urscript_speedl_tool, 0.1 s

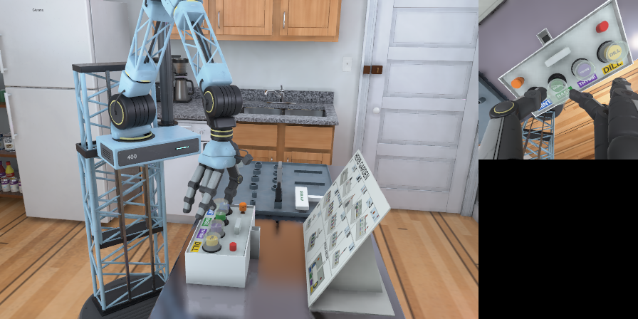R -48 471 1065, -2 100 -3, -67 -4 -74, 38, tips 0 -32 176, 30 106 172, 0 29 178, -30 95 176. Camera 1538, 0 31 95, 100 -1 0

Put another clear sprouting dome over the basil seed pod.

speedl(in_tool([-0.002, -0.007, 0.030, 0.05, 0.01, 0.00]), a=5)
rq_move(216)
set_thumb([0.000, 0.000, 0.000])
set_index([0.000, 0.000, 0.000])
set_middle([0.000, 0.000, 0.000])
set_ring([0.000, 0.000, 0.000])
